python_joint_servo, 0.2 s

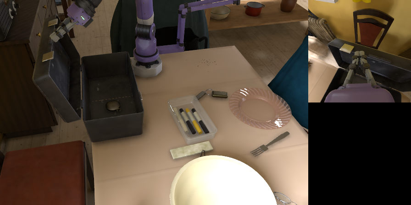R joints 30 1 87 39 33 -3, 277 -327 362, 31 -80 -52, -93 -38 3, 2. Camera 1054 -183 763, -72 15 -68, 21 98 0
arm.servo_j([0.527, 0.014, 1.524, 0.685, 0.573, -0.054])
arm.gripper.move(0.002)

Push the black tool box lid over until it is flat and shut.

arm.servo_j([0.559, 0.091, 1.486, 0.689, 0.488, -0.002])
arm.gripper.move(0.000)
